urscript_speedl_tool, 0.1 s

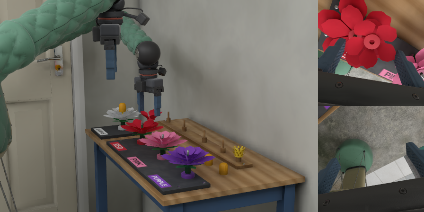R -123 202 1344, 0 100 0, 4 0 -100, 110. L -39 425 1860, 1 100 -1, 65 -1 -76, 81. Camera 565, 0 21 98, 100 1 0

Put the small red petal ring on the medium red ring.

speedl(in_tool([0.000, -0.001, 0.000, 0.00, 0.00, 0.00]), a=5) # right
rq_move(0) # right
speedl(in_tool([-0.046, -0.086, 0.012, 0.00, 0.00, 0.00]), a=5) # left
rq_move(93) # left
